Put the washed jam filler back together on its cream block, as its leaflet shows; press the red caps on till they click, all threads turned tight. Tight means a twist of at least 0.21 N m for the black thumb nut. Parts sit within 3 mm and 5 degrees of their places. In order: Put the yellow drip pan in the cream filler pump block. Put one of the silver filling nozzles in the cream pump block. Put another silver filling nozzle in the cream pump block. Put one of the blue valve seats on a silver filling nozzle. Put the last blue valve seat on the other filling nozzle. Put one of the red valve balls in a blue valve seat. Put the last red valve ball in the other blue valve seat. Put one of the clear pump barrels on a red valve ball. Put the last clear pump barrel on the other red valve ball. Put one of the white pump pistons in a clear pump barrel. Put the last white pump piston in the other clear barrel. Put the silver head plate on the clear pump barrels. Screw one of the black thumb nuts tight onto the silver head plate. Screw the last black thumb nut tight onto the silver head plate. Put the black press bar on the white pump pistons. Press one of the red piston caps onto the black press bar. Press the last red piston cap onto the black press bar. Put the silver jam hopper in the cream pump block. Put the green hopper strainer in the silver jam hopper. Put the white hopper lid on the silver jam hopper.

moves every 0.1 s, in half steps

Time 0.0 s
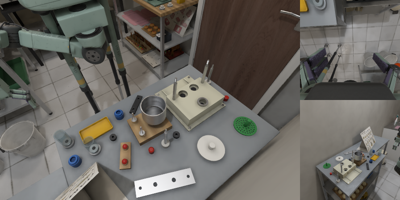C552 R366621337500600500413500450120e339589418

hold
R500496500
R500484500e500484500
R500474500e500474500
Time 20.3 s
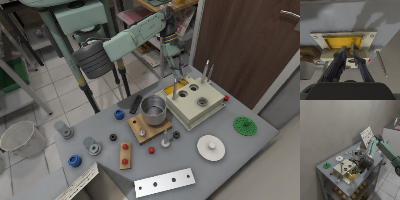C552 R525630394525586456586501550020e453577351

R416422479530526525500
R405434453534528527503
R402450432536530526503e405522470
R401460421537530528500e390508480
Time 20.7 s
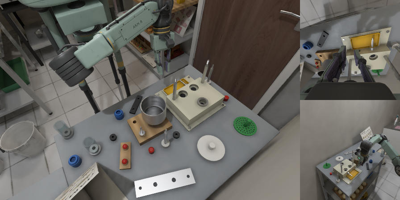C552 R505617383502597476594506533023e437578346

R406468413537530525500e384504489
R408474409538530522500e382498501
R413482405539532516500e391504506
R415486401541534513500e403512508
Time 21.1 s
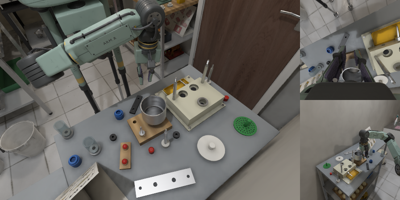C552 R486612364487599506598512514023e413579346

R420490398541538510500e413508513
R427496398541540505500e429516511
R433502396542546500500e439530507
R438508392541550493500e445534505
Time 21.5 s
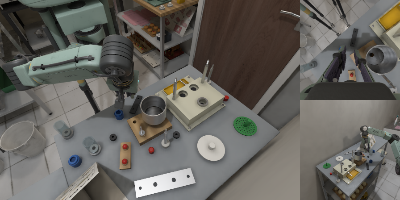C552 R471612342493591541598513487023e396583347

R449514394540554486500e451540503
R461518400536558482500e458550500
R475526407533560477500e460560499
R488532418527562473500e455566503
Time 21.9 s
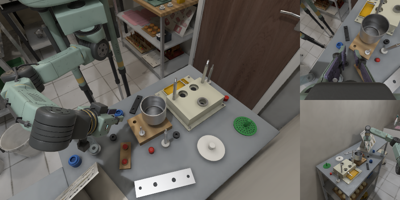C552 R463616322528576559586508450023e387594348

R508540435522562469500e449580507
R523550449520562469500
R541554478516552471500
R551552503513540476500
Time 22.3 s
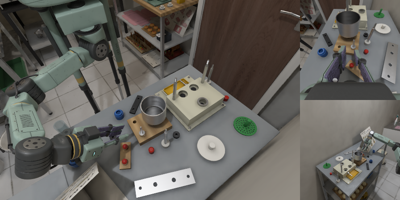C552 R467625313561560551563502423023e376611351

R540530511507522485500
hold
R504500502499502498500
hold
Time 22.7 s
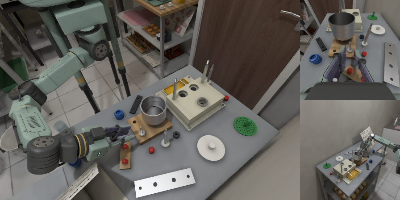C552 R472629315570554546555500417023e373618353

hold
hold
hold
R522516514e502502499
R541532527e503510498
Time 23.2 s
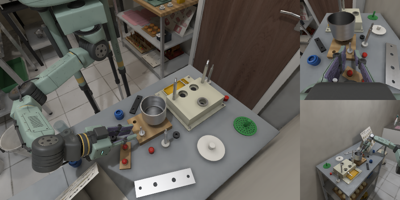C552 R475631316570554546555500417023e373618353

R541532527e504516499
R530522521e503514498
R514510510e502504499
hold
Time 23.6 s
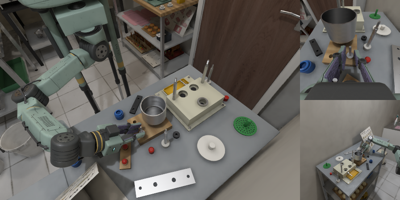C552 R480635320570554546555500417023e373621352

hold
R498500501500500500477
hold
hold
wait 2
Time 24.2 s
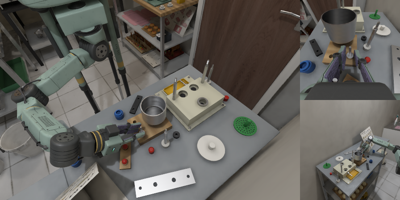C552 R480635320570554546555500417023e373620352

hold
hold
hold
hold
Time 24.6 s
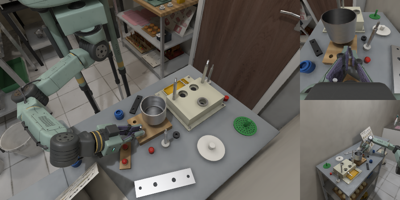C552 R480635320570554546555500417007e373620352

hold
hold
hold
R500476500
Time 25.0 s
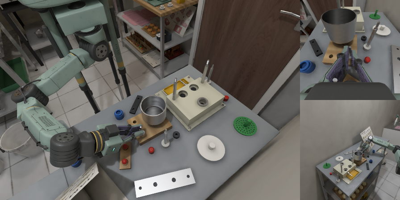C552 R480635320570554547555500417007e373620352

R501452502
R498440504497494502500e510458490
R495440511491486509500e516440491
R484438539479474522500e518414494
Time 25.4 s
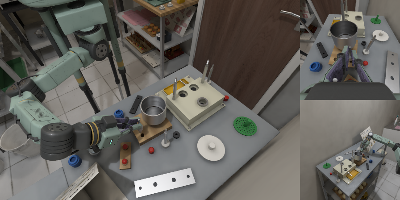C552 R479623322564560548561499421007e375612351

R472436574468460535500e520398500
R472446599459452539500e520392508
R482464609455450537500e521404512
R499484612452448532500e528414512
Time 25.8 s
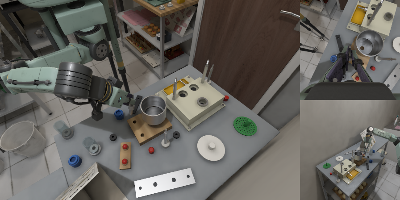C552 R475613342529587541584498446007e379591353

R512500607453448527500e537426508
R531518601451446520500e552436500
R546534595450446516500e573462482
R562546591449446512500e595478471
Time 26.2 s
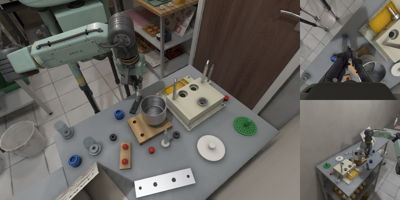C552 R481616361505599516598498479007e390578352

R571554582450446506500e612492467
R577560577450446499500e624498470
R584564576449444494500e637514471
R586564569450444489500e636508487
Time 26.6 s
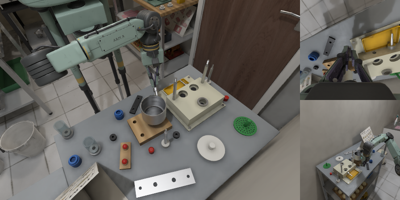C552 R499631380506597475597500524007e416577346

R586562562454446484500e630522493
R569548544459452480500e596522497
R551536527467458482500e558512503
R527518513482476488500
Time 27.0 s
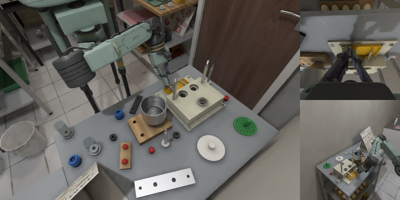C552 R513640388528585455584501554007e438580346

hold
hold
hold
hold
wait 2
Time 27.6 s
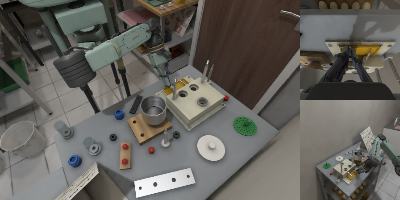C552 R513640388530584455583500555007e439580346

R500500497499500498500
R502502496495500496500
R503504493
R504502492
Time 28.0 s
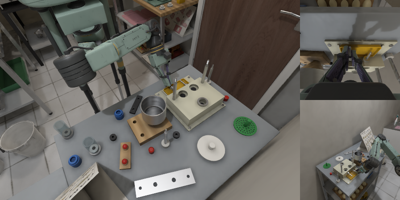C552 R513641387531583453583500555007e439579346

R506500491500502500500
R507500490
R506500491
R506500491
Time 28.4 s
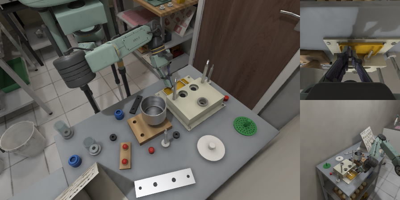C552 R515641385531583453584500555007e438580346

R506500491
R506500491
R506500491
R507500490
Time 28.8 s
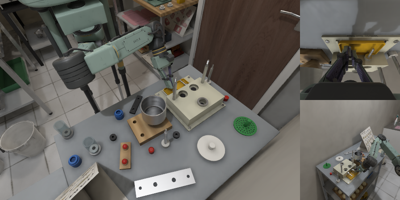C552 R516641384531583453584500555007e438581345

R507500490
R506500491
R506500491
R506500491
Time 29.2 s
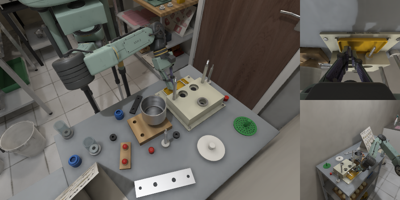C552 R518641381531583453584500555007e437581345

R504500492
hold
hold
R500500497499500498513
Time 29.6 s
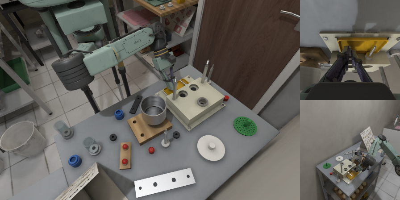C552 R518641381531583453584500555007e437581345

R502500499
R500500500
hold
hold
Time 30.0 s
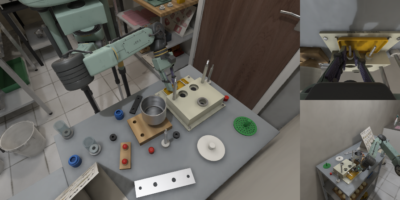C552 R518641381531583453584500555020e437581345

hold
R494484509
R482468516502498503536
R453468499513488511500
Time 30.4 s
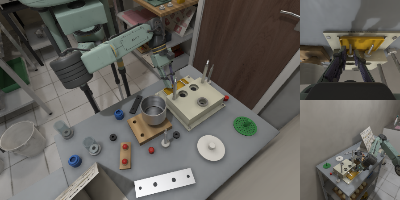C552 R515636383530584454583500556024e436580345

R423478474521480519500
R403484454525476521500e354556481
R397488448522478521500
R396490444520478520500
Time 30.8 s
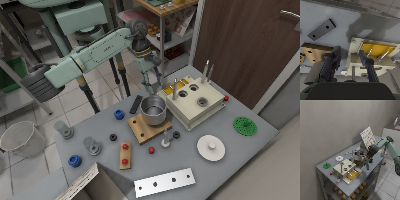C552 R494633374524594474572501569056e409591342

R397492441520478520500e371542523
R399496437518478522500e377516538
R397498436515478521500e384498551
R400500432515476521500e396494554
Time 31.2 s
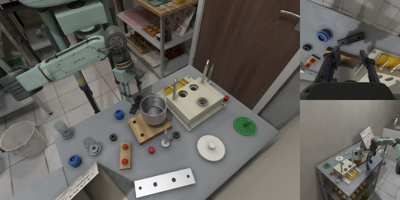C552 R473632361513598489560501580056e383597349

R401502431515476521500e414488554
R415506440514476520500e445498537
R435510453511478519500e472492523
R463508472508486514500e489484513
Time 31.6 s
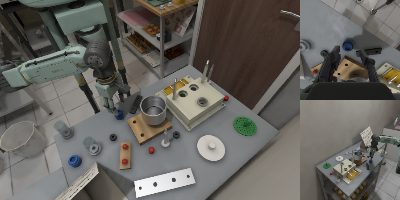C552 R457633349501600500545500589056e370596357

hold
hold
hold
hold
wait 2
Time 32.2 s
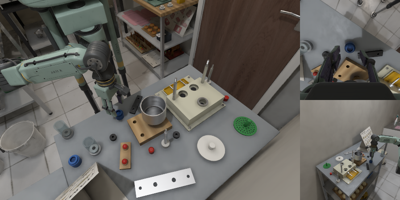C552 R457634349500600500545500589056e370594358

R502530499
R502558499
R500562500e493532497
R500544500499500498500e491522501
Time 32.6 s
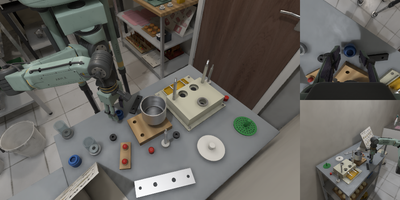C552 R457643349500600500545500589056e369599357

R500522500e494510502
hold
R500500500
R500500500500500500460
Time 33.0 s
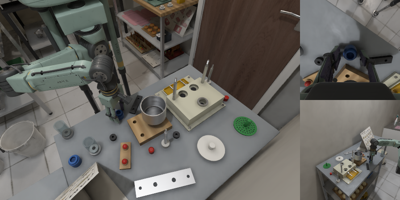C552 R457646349500600500545500589056e368601357

R500500500500500500460
R500500500500500500460
R500498500500500500460
R500498500500500500460
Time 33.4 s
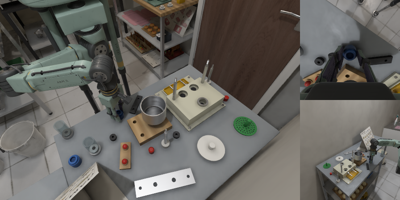C552 R457646349500600500545500589039e368601357

R500500500500500500490
R500500500500500500490
R500500500500500500490
hold
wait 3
